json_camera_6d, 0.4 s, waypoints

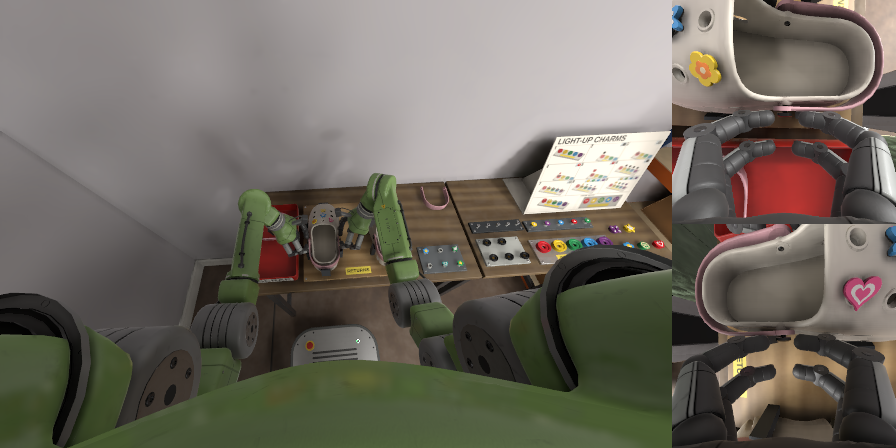R 30 60 797, -39 64 66, -7 -74 67, 23, tips 18 -21 130, 18 18 131, -18 17 131, -18 -17 131. L -115 69 792, 41 48 78, 9 83 -56, 23, tips 19 21 131, 18 -17 130, -18 -17 131, -18 17 130. Base. Head -5 60. Camera 775, 0 -50 -87
{"right": {"position": [0.030, 0.060, 0.797], "rotation": [-0.917, -0.211, -0.338, -0.075, -0.742, 0.666], "gripper": 0.023, "thumb": [0.018, -0.021, 0.130], "index": [0.018, 0.018, 0.131], "middle": [-0.018, 0.017, 0.131], "ring": [-0.018, -0.017, 0.131]}, "left": {"position": [-0.115, 0.069, 0.792], "rotation": [0.908, -0.294, -0.298, 0.085, 0.827, -0.556], "gripper": 0.023, "thumb": [0.019, 0.021, 0.131], "index": [0.018, -0.017, 0.130], "middle": [-0.018, -0.017, 0.131], "ring": [-0.018, 0.017, 0.130]}, "base": [0.000, 0.000, 0.000], "head": [-0.086, 1.047]}

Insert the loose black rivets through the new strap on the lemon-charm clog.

{"right": {"position": [0.036, 0.061, 0.798], "rotation": [-0.917, -0.211, -0.337, -0.074, -0.742, 0.666], "gripper": 0.022, "thumb": [0.018, -0.020, 0.130], "index": [0.018, 0.018, 0.130], "middle": [-0.018, 0.017, 0.131], "ring": [-0.018, -0.017, 0.131]}, "left": {"position": [-0.120, 0.070, 0.792], "rotation": [0.911, -0.288, -0.296, 0.081, 0.827, -0.556], "gripper": 0.021, "thumb": [0.018, 0.020, 0.131], "index": [0.018, -0.017, 0.130], "middle": [-0.018, -0.017, 0.131], "ring": [-0.018, 0.017, 0.130]}, "base": [0.000, 0.000, 0.000], "head": [-0.083, 1.046]}
